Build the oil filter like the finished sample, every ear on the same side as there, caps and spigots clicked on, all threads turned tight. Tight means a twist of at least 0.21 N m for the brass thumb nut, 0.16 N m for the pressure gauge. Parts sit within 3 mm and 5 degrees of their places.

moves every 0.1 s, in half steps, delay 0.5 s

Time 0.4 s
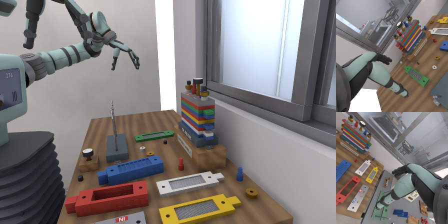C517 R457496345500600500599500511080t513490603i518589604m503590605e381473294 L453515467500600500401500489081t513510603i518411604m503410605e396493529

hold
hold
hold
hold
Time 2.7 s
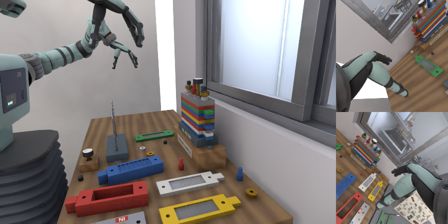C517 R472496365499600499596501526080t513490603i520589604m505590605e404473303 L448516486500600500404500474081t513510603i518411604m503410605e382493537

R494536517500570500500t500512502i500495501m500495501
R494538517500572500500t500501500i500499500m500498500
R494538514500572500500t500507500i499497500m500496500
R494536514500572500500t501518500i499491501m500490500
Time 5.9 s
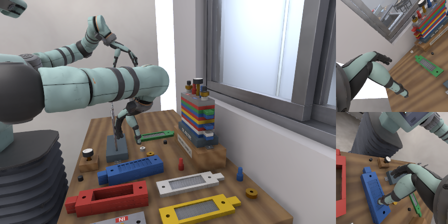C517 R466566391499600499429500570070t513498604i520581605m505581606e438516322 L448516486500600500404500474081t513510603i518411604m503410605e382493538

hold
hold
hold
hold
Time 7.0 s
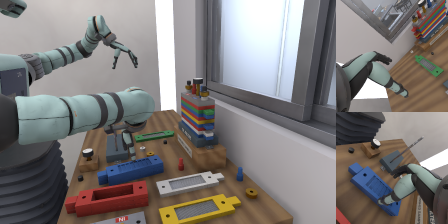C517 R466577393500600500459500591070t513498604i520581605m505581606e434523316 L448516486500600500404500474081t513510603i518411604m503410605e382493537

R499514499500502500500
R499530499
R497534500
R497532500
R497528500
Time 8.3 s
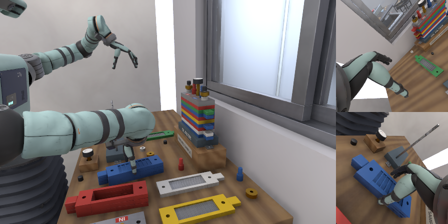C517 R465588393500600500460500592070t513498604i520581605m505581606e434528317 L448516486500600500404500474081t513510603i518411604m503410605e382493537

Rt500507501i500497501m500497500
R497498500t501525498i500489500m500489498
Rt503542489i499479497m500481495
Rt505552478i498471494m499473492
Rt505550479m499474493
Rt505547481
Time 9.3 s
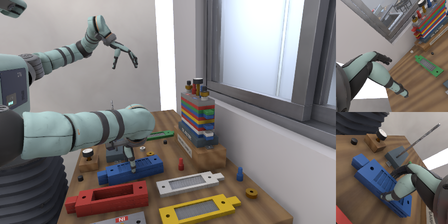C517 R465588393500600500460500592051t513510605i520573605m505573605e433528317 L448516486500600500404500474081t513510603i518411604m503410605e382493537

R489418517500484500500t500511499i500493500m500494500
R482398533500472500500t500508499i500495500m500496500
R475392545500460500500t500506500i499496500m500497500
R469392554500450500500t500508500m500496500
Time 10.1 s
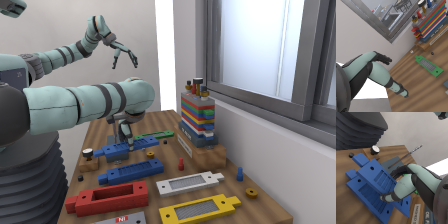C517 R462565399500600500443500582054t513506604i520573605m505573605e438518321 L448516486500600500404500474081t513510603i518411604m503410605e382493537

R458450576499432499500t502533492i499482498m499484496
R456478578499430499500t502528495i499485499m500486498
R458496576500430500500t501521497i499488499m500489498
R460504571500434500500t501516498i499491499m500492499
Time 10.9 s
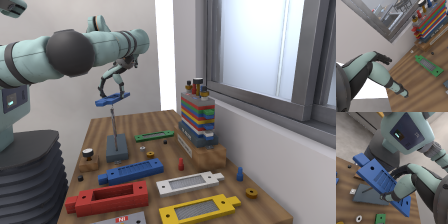C517 R446538429500600500400500500052t513508605i520572605m505573605e449499363 L448516486500600500404500474081t513510603i518411604m503410605e382493537

R499498496t501521498i499489500m500490499
Rt502530495i499485499m500486498
R497496500500498500500
hold
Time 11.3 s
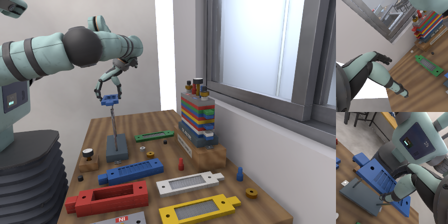C517 R442542438500600500403500474054t513506604i520573605m505573605e447497376 L448516487500600500404500474081t513510603i518411604m503410605e382493537

R497498497t502527495
Ri499486499m499487498
Rt502525496i499487499m499488498
Rt502523496m499489498
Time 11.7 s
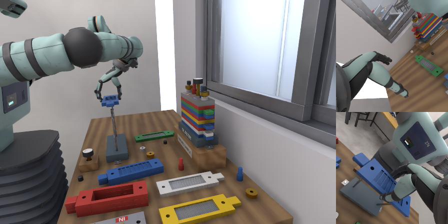C517 R442542438500600500404500473052t513507605i520572605m506572605e447497377 L448516486500600500404500474081t513510603i518411604m503410605e382493537

Rt501520497i499489499m500490498
Rt501517498i499491500m500492499
R497496497t501515499i500492500m500493499
Rt501514499i500493500m500494499
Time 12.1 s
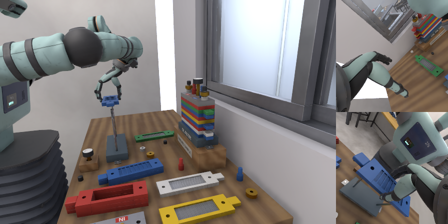C517 R442542438500600500404500473052t513508605i520572605m505573605e447497377 L448516486500600500404500474081t513510603i518411604m503410605e382493538

R499496496t500513499
Rt501520498i499490500m500491499
Rt501527496i499486499m500488498
Rt501528495m499487498
R497500497503500500500t502528495i499485499
R497504494507500501500
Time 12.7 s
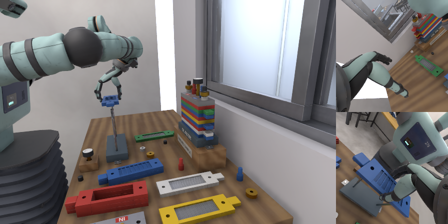C517 R442542438500600500404500473053t513507605i520572606m505573605e447497376 L448516486500600500404500474081t513510603i518411604m503410605e382493538

R497506494508500503500t502526496i499486499m500488498
R497504494506500503500t501524496i499487499
R499504496t501521497i499489499m500490498
R497506497t501519497i499490499m500491498
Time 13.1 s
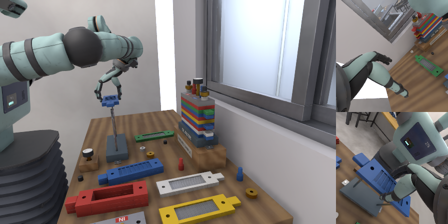C517 R442542438500600501404500473052t513507605i520572606m505572605e448497376 L448516486500600500404500474081t513510603i518411604m503410605e382493538

R496506499t501517498i500491499m500492499
R499506499
R499506499
R497496497t501517499i499492500m500493499
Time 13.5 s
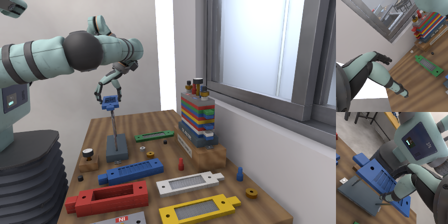C517 R442544437498600505404500473052t513507605i520572606m505572605e448500374 L448516486500600500404500474081t513510603i518411604m503410605e382493538

Rt501516499
hold
hold
hold
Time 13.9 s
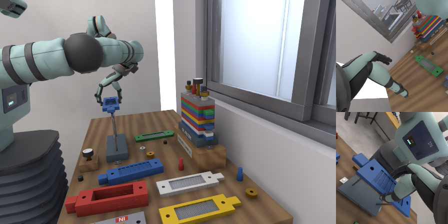C517 R442546437498600505404500473053t513507604i520572605m506572605e448501374 L448516486500600500404500474081t513510603i518411604m503410605e382493538

hold
R497482497t501521498i499490500m499491499
R497470497t502528495i499487499m499488498
R497476497i499486499
Rt502528495m500487498
Rt502526496
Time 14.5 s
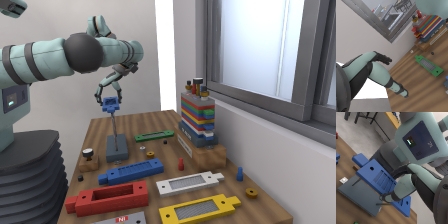C517 R442545437498600505404500473053t513506605i520572605m506572605e448500374 L448516486500600500404500474081t513510603i518411604m503410605e382493538

R499498499
Rt501521497i500488499m500490498
Rt501518498i500490500m500492499
Rt501516498i499491499
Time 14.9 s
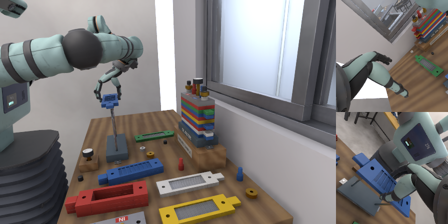C517 R441541437499600505404500473052t513508605i520572605m505573605e448498374 L448516486500600500404500474081t513510603i518411604m503410605e382493537

Rt501519498i499490500m499491499
Rt501521497i499489499m499490498
hold
Rt501523497i499488499m500489498
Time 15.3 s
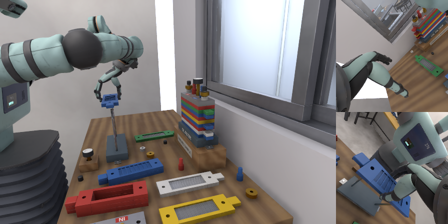C517 R442542437498600505404500473052t513507605i520572605m506572605e448498374 L448516486500600500404500474081t513510603i518411604m503410605e382493538

R499502499
R499506499t501522497m500490498
R499506499t501521497i500489499
R497504497500502500500
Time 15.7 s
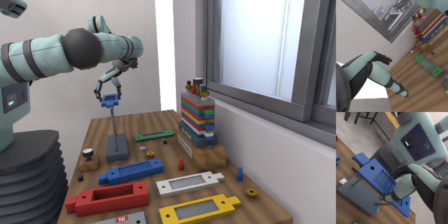C517 R442542437498600505404500473052t513507605i520572605m505572605e448498374 L448516486500600500404500474081t513510603i518411604m503410605e382493538

R497504497
R497506497t501520498i499490500m500492499
R499506499t501519498i499491500
R499506499
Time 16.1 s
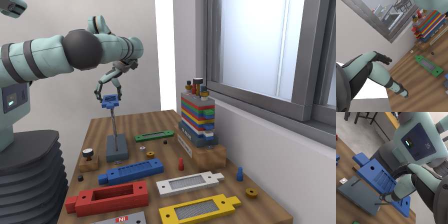C517 R442543437498600505404500473052t513507605i520572605m505572605e448499374 L448516486500600500404500474081t513510603i518411604m503410605e382493538

R497508497t501521497i499490499
R497508497t501522497i499489499m499490498
R497506497
R497506497
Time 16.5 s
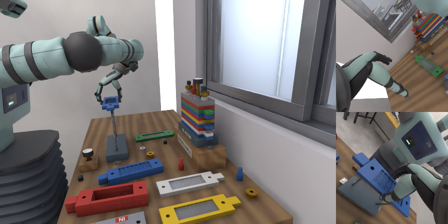C517 R442545437498600504403500474052t513507605i520572605m506572605e448500374 L448516486500600500404500474081t513510603i518411604m503410605e382493538

R497504497t501520498i499490500m500491499
R497502497
hold
hold
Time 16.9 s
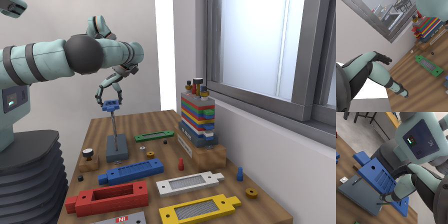C517 R442547437499600504403500474052t513507604i520572605m505572605e449502374 L448516486500600500404500474081t513510603i518411604m503410605e382493538

R497518497t502523497i500489499m500490498
R497542497t502525496i500488499m500489498
R499562499
R499574499t502524496i499489499m499490498
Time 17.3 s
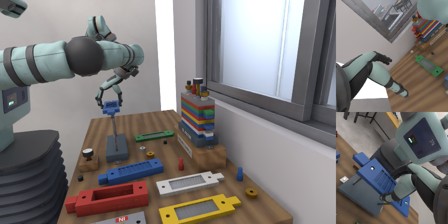C517 R442549437498600504403500474052t513507605i520572605m505572605e449502374 L448516486500600500404500474081t513510603i518411604m503410605e382493537

R497580497t501523497
R499580496t501521497i499490499m500491498
R499576496t501519498m500492499
R497566497t501517498i499492499m500493499
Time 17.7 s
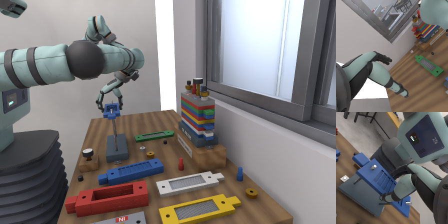C517 R442555437498600505403500474052t513507605i520572605m506572605e449507374 L448516486500600500404500474081t513510603i518411604m503410605e382493538

R497548497t501514499i499493500m500494500
R499532499t501511499i500495500m500495499
R499524499t500504500i500498500m500498500
R497518497t500499500i501500500m500500499
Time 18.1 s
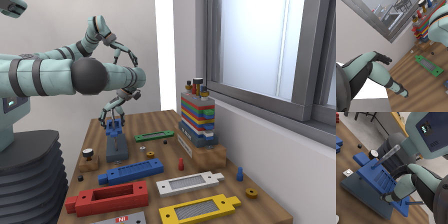C517 R442573437498600504403499474052t513507604i520572605m505572605e449518375 L448516486500600500404500474081t513510603i518411604m503410605e382493538

R497508497t500499500i500501500m500501500
Rt500499500i500502500m500502500
Rt500498500i500503500m500503500
Rt500494500i500505500m500505500
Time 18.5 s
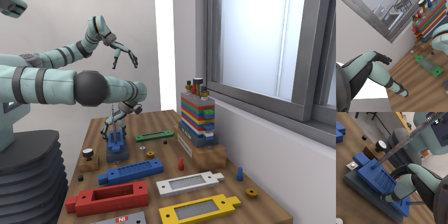C517 R442584437498600504403499474053t513506604i520573605m505573605e448523376 L448516486500600500404500474081t513510603i518411604m503410605e382493537

Rt500493500i500506500m500506500
Rt500495500
hold
R499486499
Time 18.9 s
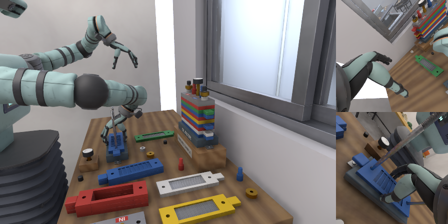C517 R442586437498600505403500474058t513504604i520575605m505575605e448524376 L448516486500600500404500474081t513510603i518411604m503410605e382493537

R499464499
R497436497
R497408497
R497390497
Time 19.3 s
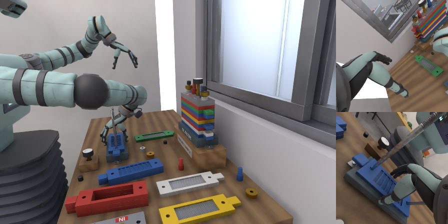C517 R442586437498600505403500474070t513497604i520580605m506581605e448524376 L448516486500600500404500474081t513510603i518411604m503410605e382493538

R497386497
R500384497500498500500
R503384494500496500500e494438503
R517398480499486501500
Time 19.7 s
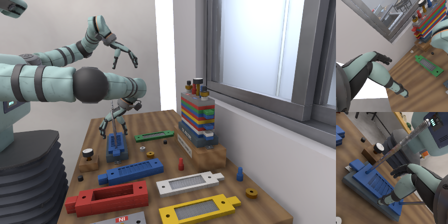C517 R442573437499600505403500474070t513497604i520581605m506581605e449516375 L448516486500600500404500474081t513510603i518411604m503410605e382493538

R544422456499468501500
R564452436499454499500
R576482424499446499500
R581510422497442500500
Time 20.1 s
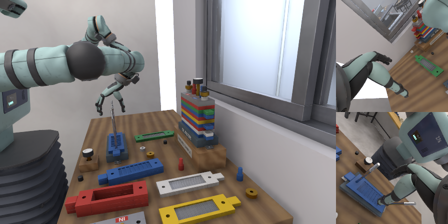C517 R442548437499600505404500473071t513497604i520581605m506581605e449502374 L448516486500600500404500474081t513510603i518411604m503410605e382493537

R579528424497444497500
R575542425497446497500
R574554427497446497500
R571562429499448496500
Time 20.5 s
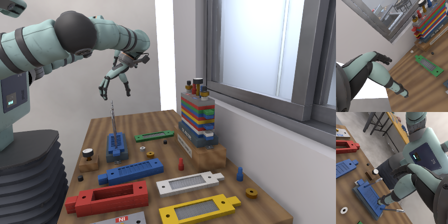C517 R455538425497600504417500444071t513497604i520581605m506581605e445486373 L448516486500600500404500474081t513510603i518411604m503410605e382493537

R569564431499450496500
R569564431499450496500
R569562431499450496500
R568564432499448496500
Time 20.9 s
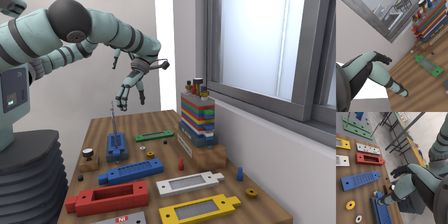C517 R472547409496600502446500416071t513497604i520581605m506581605e444483372 L448516486500600500404500474081t513510603i518411604m503410605e382493538

R568564432499448496500
R567564434499452496500
R562566435500454497500
R548564449500462497500
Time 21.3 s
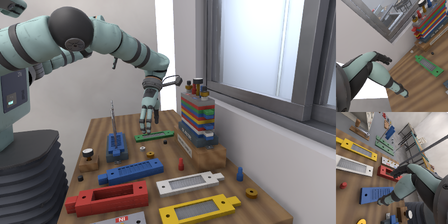C517 R487560395497600501480500402071t513497604i520581605m506581605e447489366 L448516486500600500404500474081t513510603i518411604m503410605e382493538

R528554469500476497500
R513536484500488497500
R503514494
hold
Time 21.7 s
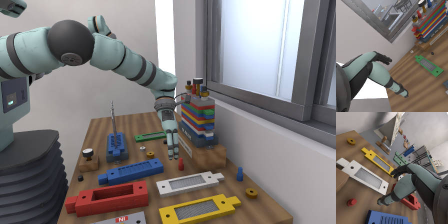C517 R502575381498600500516500401071t513497604i520581605m506581605e449497359 L448516486500600500404500474081t513510603i518411604m503410605e382493538

hold
hold
hold
R497514500
